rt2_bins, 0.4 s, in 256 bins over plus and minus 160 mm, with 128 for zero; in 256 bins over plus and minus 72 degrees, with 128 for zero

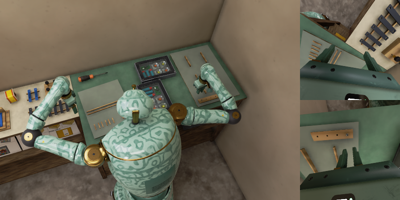R 267 -522 870, 1 -1 -100, 3 100 -1, 17. L 524 241 917, 0 0 -100, 98 21 0, 90. Base. Camera -296 251 2138, 44 -30 -85, -50 -86 5

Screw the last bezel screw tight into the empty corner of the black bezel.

0 102 129 119 128 128 129 215 128 128 128 128 128 128 46 128 128 128
